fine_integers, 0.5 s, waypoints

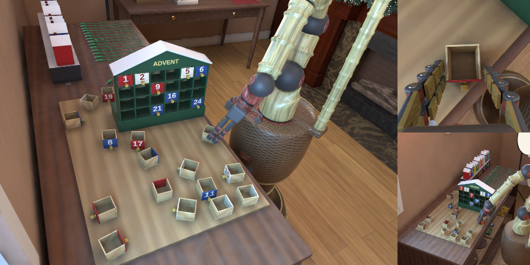R 388 -55 53, 18 -38 -91, -90 -44 1, 59. Camera 1095 444 778, -58 -48 -65, -70 70 11
38808,-5490,5287,24284,-15032,5342,5925

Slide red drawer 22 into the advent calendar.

38711,-5445,4785,24307,-15035,5407,4523
